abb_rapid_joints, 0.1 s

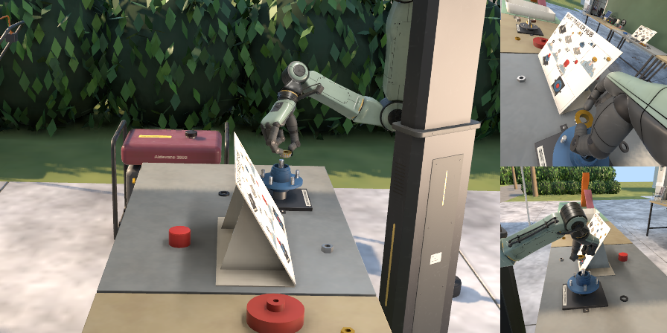R joints -59 -7 124 37 -95 -28, 123 369 172, -29 -5 -95, -24 97 2, 18, tips 22 30 129, 23 81 131, 8 54 76, -14 51 68. Torso joints 808. Base. Camera -1548 1551 816, 80 -51 -32, -53 -85 3
MoveAbsJ [-59.3,-7.0,123.6,37.3,-95.3,-28.5], vmax, fine, tool0;
g_MoveTo 18.1;
Set_thumb [22.3,30.0,129.2];
Set_index [23.0,80.8,131.4];
Set_middle [7.9,53.6,76.4];
Set_ring [-13.5,50.6,67.6];
Set_torso [808.4];
Set_base [0.0,0.0,0.0];

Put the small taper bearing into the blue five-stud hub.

MoveAbsJ [-53.7,-7.1,122.2,37.6,-96.5,-31.5], vmax, fine, tool0;
g_MoveTo 3.4;
Set_thumb [22.4,35.4,126.8];
Set_index [24.1,73.4,128.5];
Set_middle [7.9,53.1,76.7];
Set_ring [-13.5,50.7,67.6];
Set_base [0.2,0.0,0.0];
